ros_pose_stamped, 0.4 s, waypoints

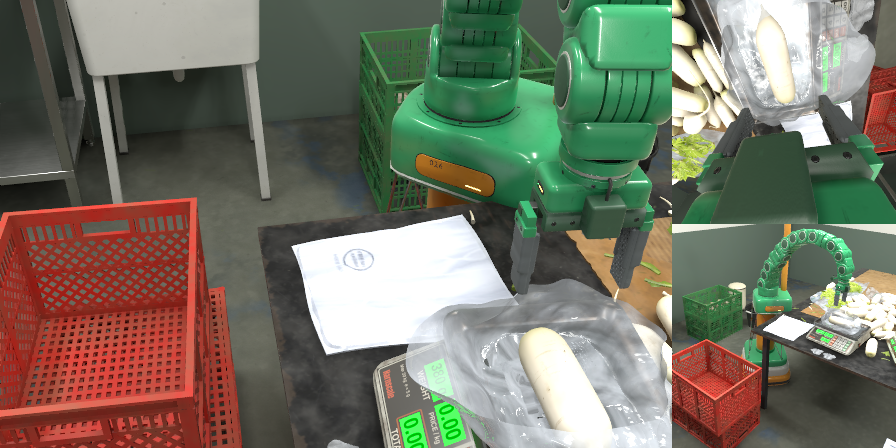R 617 385 1030, 0 0 -100, 64 -77 0, 94. Camera 1250 536 1539, -66 -46 -59, -57 82 -1
pose: {position: {x: 0.6174, y: 0.3850, z: 1.0305}, orientation: {x: 0.941, y: 0.338, z: 0.002, w: 0.001}}
gripper: {position: 0.0940}

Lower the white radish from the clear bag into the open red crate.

pose: {position: {x: 0.6234, y: 0.4093, z: 1.0118}, orientation: {x: 0.929, y: 0.371, z: 0.003, w: -0.003}}
